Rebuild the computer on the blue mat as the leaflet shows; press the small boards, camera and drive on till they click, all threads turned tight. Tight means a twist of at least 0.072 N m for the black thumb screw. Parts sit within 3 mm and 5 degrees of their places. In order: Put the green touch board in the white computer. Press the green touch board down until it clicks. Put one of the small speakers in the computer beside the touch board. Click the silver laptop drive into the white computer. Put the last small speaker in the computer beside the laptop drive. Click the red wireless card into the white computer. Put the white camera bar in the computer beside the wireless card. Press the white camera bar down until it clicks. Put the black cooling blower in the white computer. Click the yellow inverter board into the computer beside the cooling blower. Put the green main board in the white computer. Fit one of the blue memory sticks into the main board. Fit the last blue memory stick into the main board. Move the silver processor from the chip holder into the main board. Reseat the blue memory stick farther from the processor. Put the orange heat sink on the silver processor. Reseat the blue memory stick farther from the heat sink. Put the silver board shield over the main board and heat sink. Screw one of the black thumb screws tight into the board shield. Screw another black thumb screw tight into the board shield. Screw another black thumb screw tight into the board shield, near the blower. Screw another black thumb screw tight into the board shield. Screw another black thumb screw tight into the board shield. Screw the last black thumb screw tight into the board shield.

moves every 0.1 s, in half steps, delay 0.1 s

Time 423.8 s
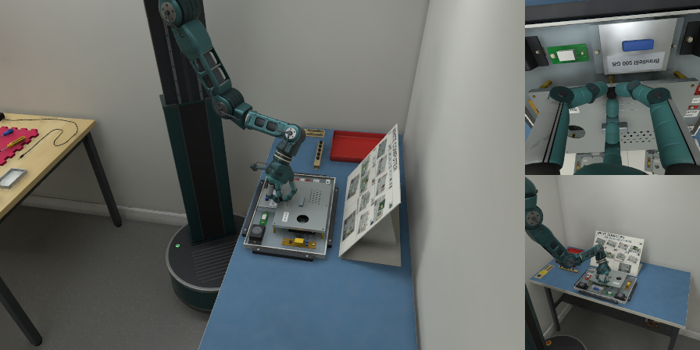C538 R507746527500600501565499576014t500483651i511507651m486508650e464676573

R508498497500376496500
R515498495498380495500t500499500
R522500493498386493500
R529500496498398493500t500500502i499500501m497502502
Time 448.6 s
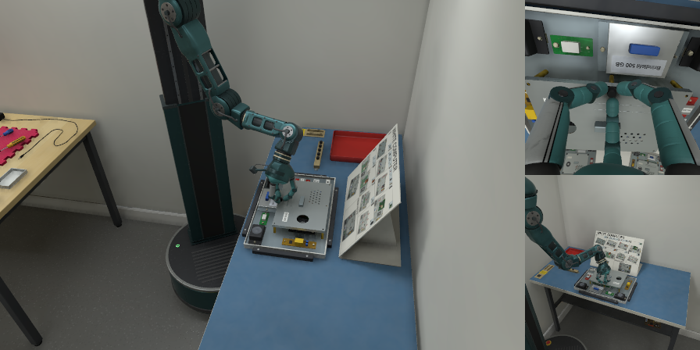C538 R508746527500600501551499586017t500483652i514508652m485509651e461678575

R500500500499380497500t500497501
R500500500499386497500i502501501m498501501
R500502500501396498500t500500501i500500501m500500501
R501502498501424498500t500504500i497498500m504498500
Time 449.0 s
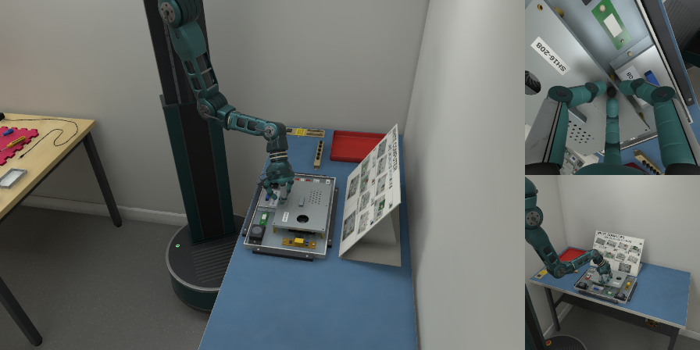C538 R508746527499600500470499595022t500481652i517510652m484509652e449682581

R501502498499456497500i496498500
R500502500501488498500t500505500i496497500m504497500
R500502500501510498500i496498500m503498500
R500502500500544500500t500505497i493496496m507496496
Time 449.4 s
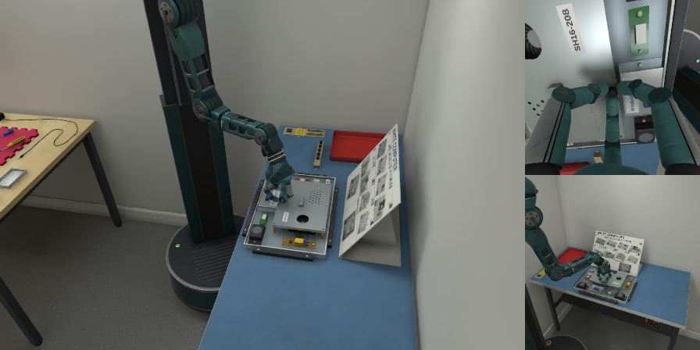C538 R508746527500600500438500578014t500485652i514508652m487508652e446683582

R499502502500576500500t500512493i484491490m516491490
R499502502502600501500t500514493i483490489m517490489
R500500500502612501500t500517491i481489487m519489487
R500500500501622503500t500510495i488493493m512493493
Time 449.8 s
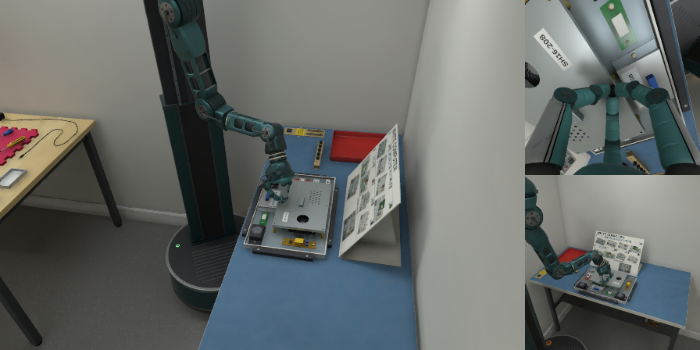C538 R508746527501600501479500598007t500488651i511506651m490506651e449682581

R500500500499624502500t500501499i498499499m502499499
R500498500499588502500t500498500i501500500m499501500
R500500500499498502500t500498500i501501500m498501500
R500500500502418501500t500498500i502501500
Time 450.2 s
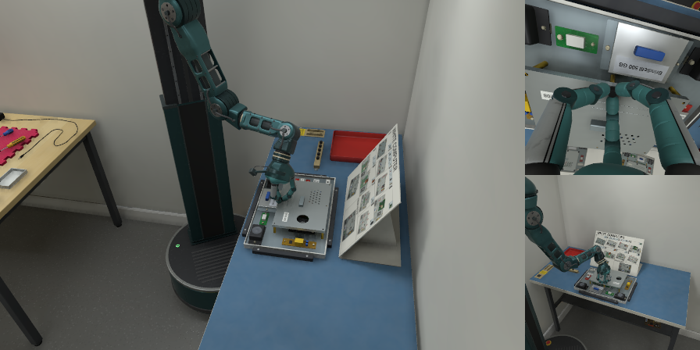C538 R508746527501600500554500584010t500487651i512507651m489507651e461678575

R499500502500380500500t500497500i502501500m498501500
R499500502500376500500t500496500i503502500m498501500
R500500500499386497500i502501500m498501500
R501500496499398497500t500497501i500500501m499500501
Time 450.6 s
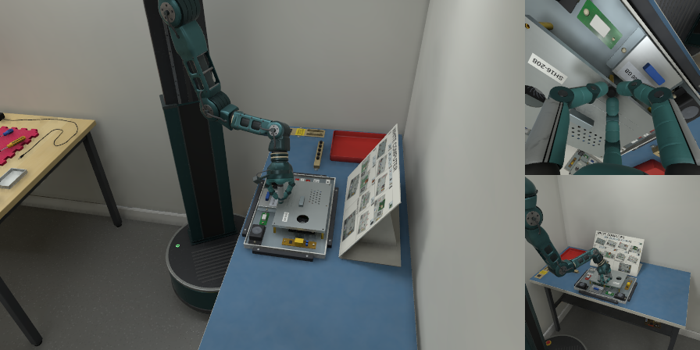C538 R508746527499600501489499599015t500483651i514508651m487507651e451681580

R501500496497436497500t500497501i498499501m502499501
R501500496499480497500
R500500500500506500500i496498500m503498501
R500500500500510500500t500507498i492496496m507496496
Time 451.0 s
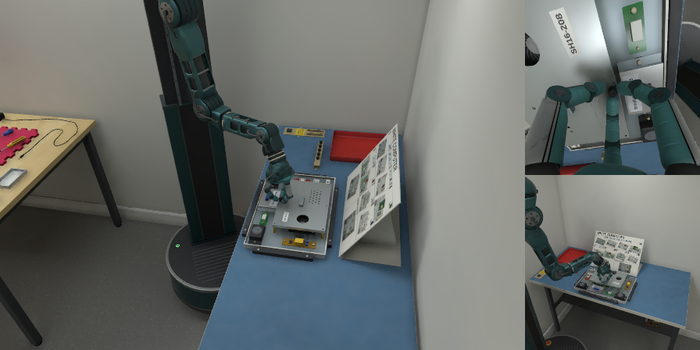C538 R508746527500600500445500583017t500480652i514508652m487507652e446683582

R500500500500508500500t500515493i483490489m516491489
Rt500521490i476486482m523487482
hold
Rt500515492
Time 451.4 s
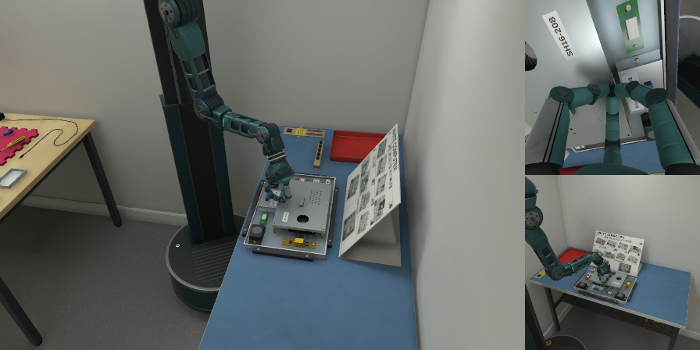C538 R508746527500600501450499586007t500486650i510506651m491505650e447683582

Rm521488485
R501498498498508499500
R501498498500518500500
R501498496500528500500
R501498496500534500500
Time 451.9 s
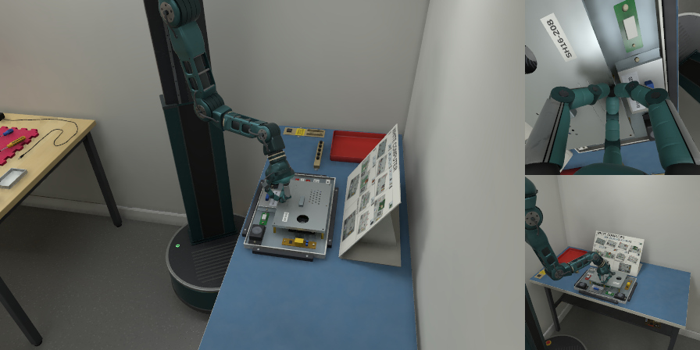C538 R508746527500600500454500589007t500487650i510506651m491505650e447682582

R501498498500542500500
R501498498500546500500
R501498498500550500500
R499498497500550500500
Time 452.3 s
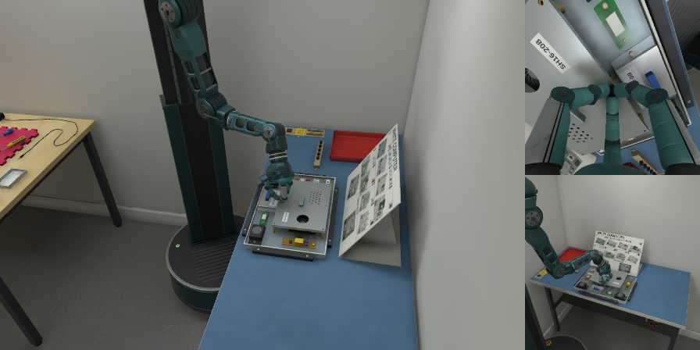C538 R508746527500600500480500598007t500487650i510506651m491505650e450682581

R499498497500536500500
hold
hold
R499498497499508502500
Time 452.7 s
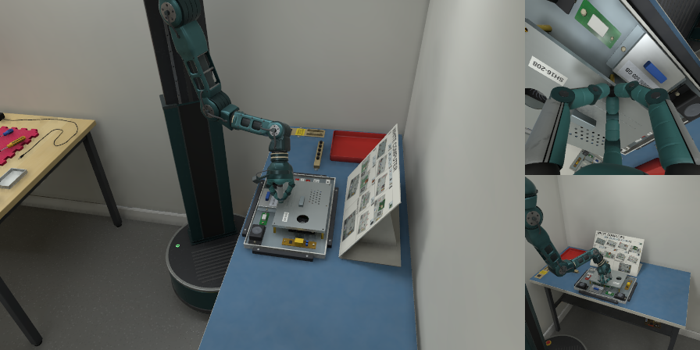C538 R508746527501600501504499600007t500487650i510506651m491505650e453681579

R499498497499520502500
R499498497500550500500
R499498497500578500500t500511494i483491489m516491489
R499498497500594500500t500504498i494497497m506497497
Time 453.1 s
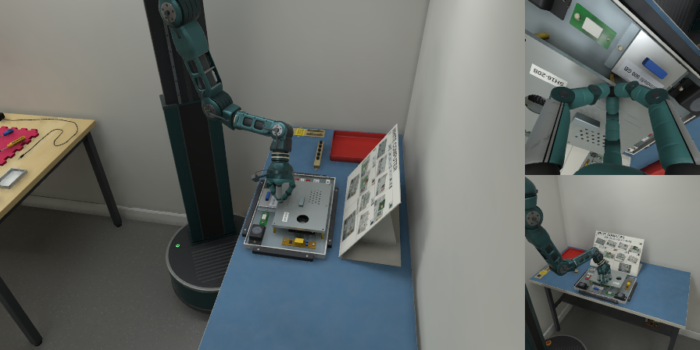C538 R508746527500600500520500598007t500487650i510506651m491505650e456680578

R498498499499586502500t500499500i501500500m499500500
R498498499499530502500t500498500
R498500499502466501500t500498500i501501500m499501500
R497500501502428501500t500498500i500500499
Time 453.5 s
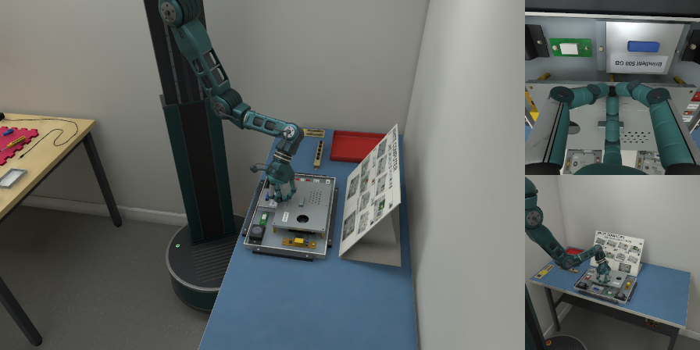C538 R508746527500600500564500577011t500485650i512507652m489506651e463676574

R497500501500420500500i500500499
R497500501498420499500t500501500m499500499
R498500499498422499500
R498500499500422500500
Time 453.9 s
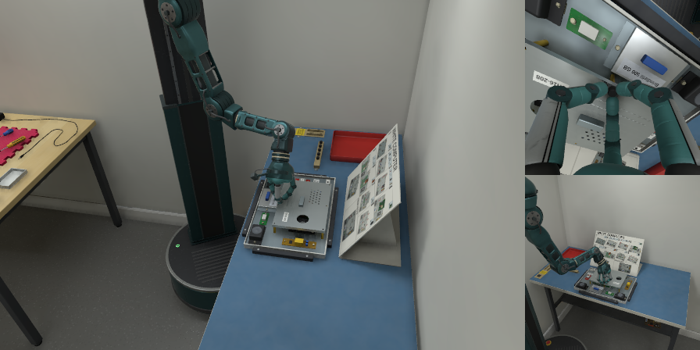C538 R508746527500600500515500599013t500484650i513507651m488507651e455680578

R500500500500420500500
R499500502500420500500
R498500499501424498500t500497503i503502502m498501503
R498500499499444497500t500500503m500500503
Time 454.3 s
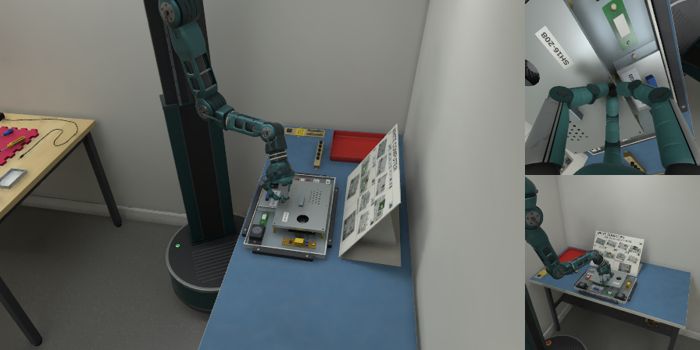C538 R508746527499600500461499592013t500485650i513507651m488507650e448682581

R498500499498468499500t500501502
R500502500500494500500t500504500m503498500
R500502500502516501500t500508496i489494495m510494494
R500502500502550501500t500515492i479488488m519489487
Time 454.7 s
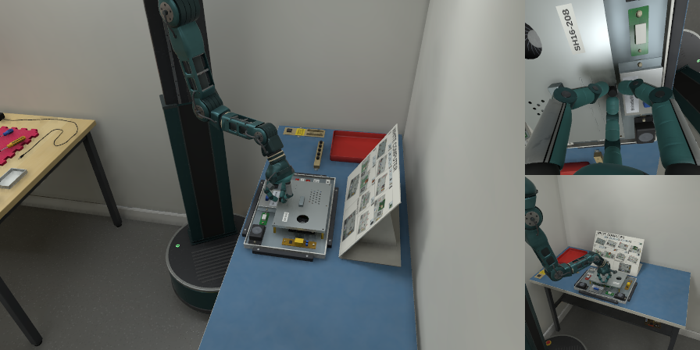C538 R508746527500600500438500579014t500486653i515509653m488507653e446683582

R500502500500580500500t500516490i477487486m521488485
R498500499500602500500t500512493i485492491m516491490
R500500500499614502500t500513493i484491490m517490489
R498500499499624502500t500507497i492495496m509495495
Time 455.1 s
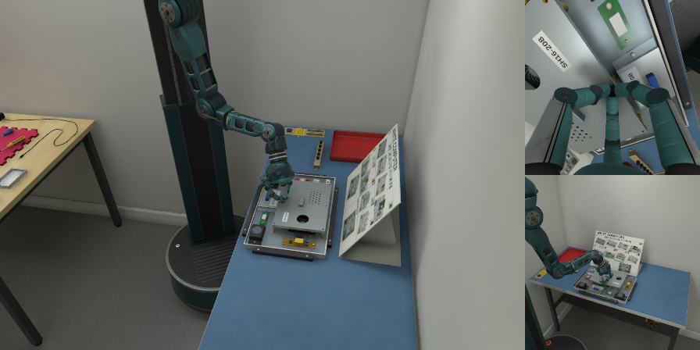C538 R508746527501600501482499598007t500487651i511506651m491505651e450682581

R500500500499626502500t500501500i501500500m501500500
R498500499t500499500m499501500
R498500499502480501500i501501500m499501500
R499500502502406501500t500498499i501501499m498501499
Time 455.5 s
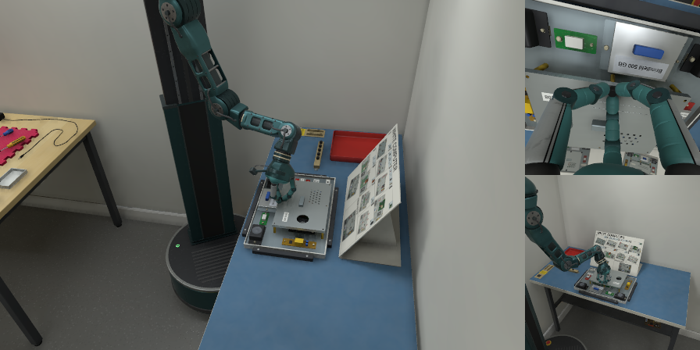C538 R508746527500600500555500584010t500487652i512507651m489506652e462677575

R499500502500376500500t500497500i502501500m498501500
R499500502498378499500t500496500i503502500m497502500
R500500500499388497500i501501500m498501500
R501500496499402497500t500500501i500500501m500500501
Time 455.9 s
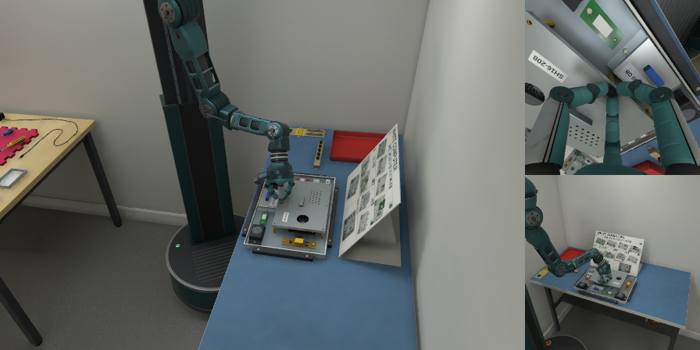C538 R508746527499600501485499599015t500484651i514508651m487507651e451681580

R501500496499444497500t500502501m502499501
R501500498499486497500i498499501
R500500500501508498500t500503501i497498501m503498501
R500500500500510500500t500503500
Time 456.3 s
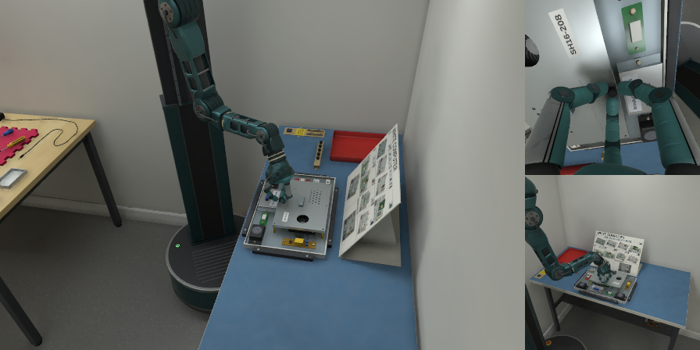C538 R508746527500600500445500583015t500484652i514508652m487507652e446683582

R500500500500508500500t500507497i492495495m509495495
R501502498t500514492i483490489m518489488
Rt500516491i481489487m520488486
Rt500514492i484490489m518490488
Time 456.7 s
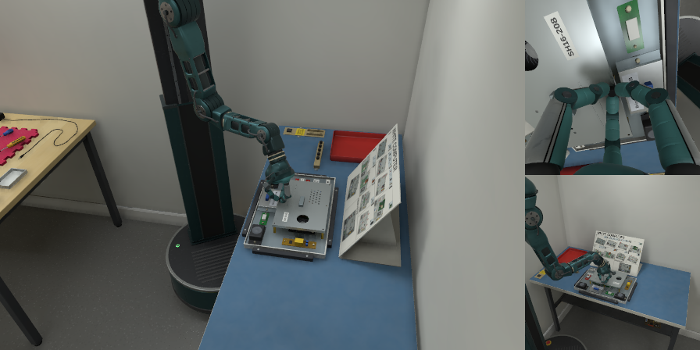C538 R508746527500600500449500586008t500487652i511506651m490506652e446683582

Rt500516491i480488486m521488485
R500500500500508500500t500518490i478488485m523487483
R500500500500520500500i478487484
R501498498500530500500t500518489m524486482
R500498500500534500500
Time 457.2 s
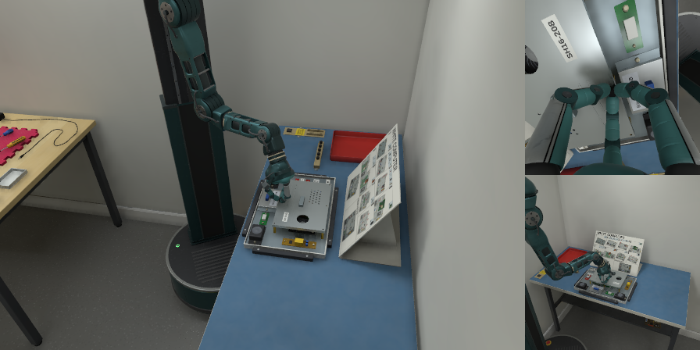C538 R508746527500600500455500589007t500488651i510506651m490506651e447682582

R500498500500530500500
R500500500500496500500
hold
hold
